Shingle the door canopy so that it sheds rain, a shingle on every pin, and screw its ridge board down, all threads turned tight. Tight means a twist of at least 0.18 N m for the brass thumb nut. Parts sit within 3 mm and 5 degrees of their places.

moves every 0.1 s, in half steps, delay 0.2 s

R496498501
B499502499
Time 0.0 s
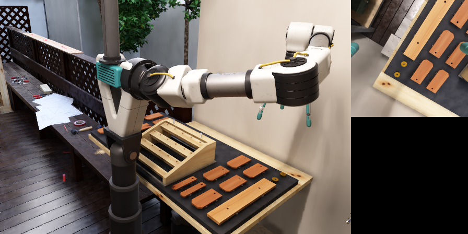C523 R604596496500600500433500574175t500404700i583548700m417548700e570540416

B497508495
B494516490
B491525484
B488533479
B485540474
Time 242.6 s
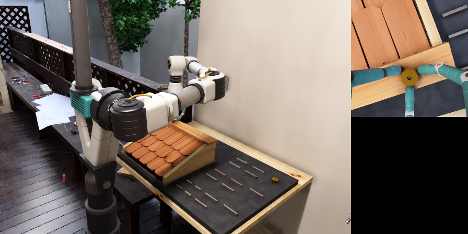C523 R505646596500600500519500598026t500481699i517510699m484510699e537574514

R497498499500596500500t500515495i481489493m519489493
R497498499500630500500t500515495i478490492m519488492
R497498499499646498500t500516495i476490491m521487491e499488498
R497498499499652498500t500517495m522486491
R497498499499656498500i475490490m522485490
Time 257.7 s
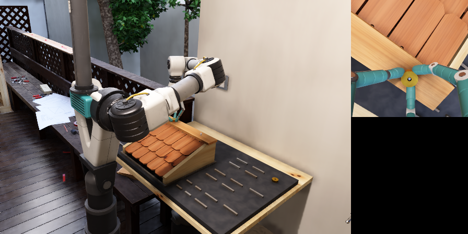C523 R505646596500600499428501569019t500485698i515503699m485511699e534562514

Rt501518494i470497489m524474487
Rt500506498i490500497m507490497
Rt500499500i500501500m499500500
Rt500499500i500502500m498500500
R496498501t500499500i500503500m497500500
Rt500499500i500503500m497500500
Rt500495500i505507500m494502500
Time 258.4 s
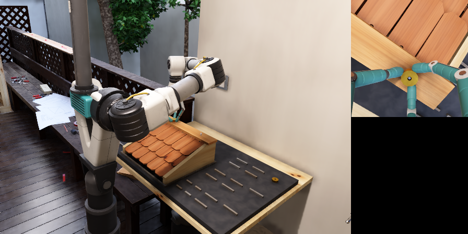C523 R505646597500600499429501570024t500482698i518502699m485513699e534562514

Rt500488500i509511500m492503500
Rt500489501i508510500m493502500
Rt500495501i503505500
hold
R497496499m500499500
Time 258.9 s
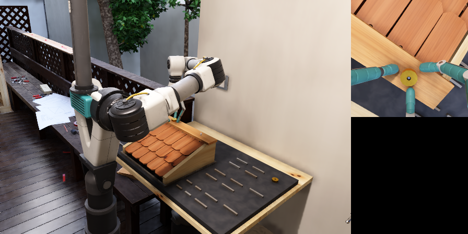C523 R504646597500600499429501570046t500470699i526514699m476515699e534562514

R497492499
R497474499502498499500
R502452496502496499500
R519428485500488500500
R541416468500480500500
R570428446500472500500
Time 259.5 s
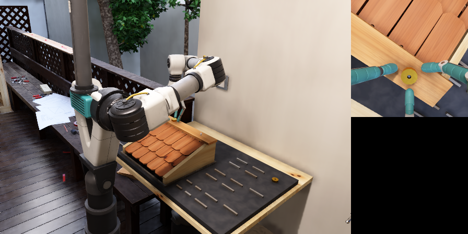C523 R504643597500600500428500570045t500471699i525514699m475514699e534560513

R594450429500466500500
R610478416500460500500
R616500412498454501500
R616518412498450501500
R616530412497448499500
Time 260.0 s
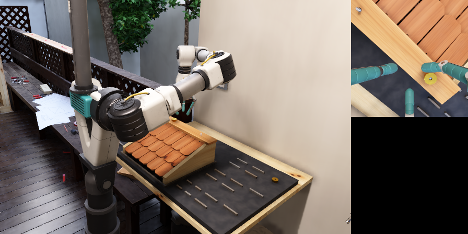C523 R517632587500600500417500556045t500471699i525514699m475514699e543555501

R615536413499446498500
R615538413499444498500
R615538413500442500500
R616540412500440500500
R615540413499438498500
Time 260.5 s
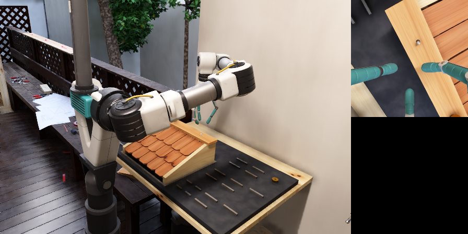C523 R540637570500600500403500526045t500471699i525514699m475514699e555560482

R615540413499438498500e529528410
R615540413499438498500
R618540413499440498500
R618540413500440500500
R615540413500440500500
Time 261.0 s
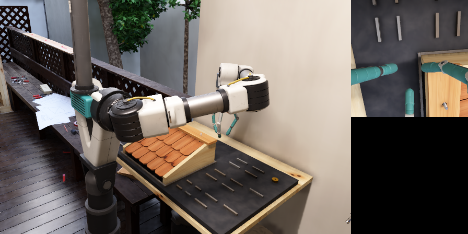C523 R562645553500600500401500486045t500471699i525514699m475514699e562566464

R615540413500442500500
R615540413499444498500
R615542413499446498500
R615542413499448498500
R613546414501452497500
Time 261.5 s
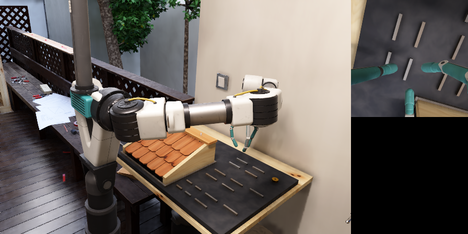C523 R585653536499600500413500450045t500471699i525514699m475514699e564572450

R610550416502456499500
R600556423502462499500e501530473
R587560432499468498500
R563560450499478498500
R541556468499484498500
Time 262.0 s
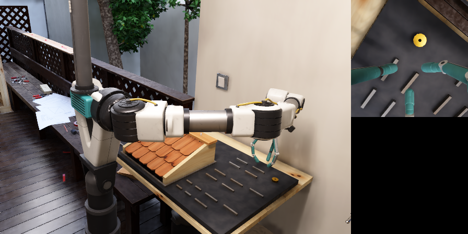C523 R606662520499600500433500426045t500471699i525514699m475514699e565578442

R519540485
R507522493
hold
hold
hold
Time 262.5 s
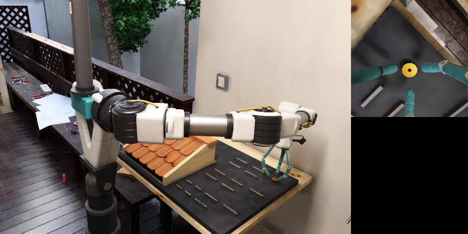C523 R615672513500600500441500419045t500471699i525514699m475514699e565582441

hold
R498510501
R499524503
R499530503
R499528503501498497500
R498518501
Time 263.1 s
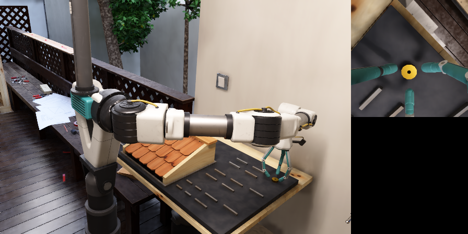C523 R615674513500600500441500419045t500471699i525514699m475514699e565583442

hold
R497502499500500500500
R497498499
hold
hold
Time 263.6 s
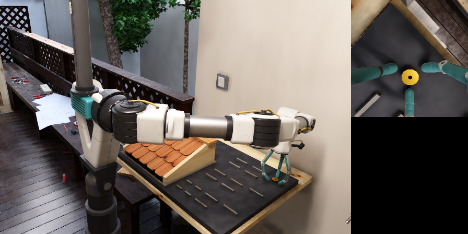C523 R616678514501600500442500419045t500471699i525514699m475514699e565585442

hold
hold
R497494499
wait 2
R497496499t500509500i492496501m509495500
hold
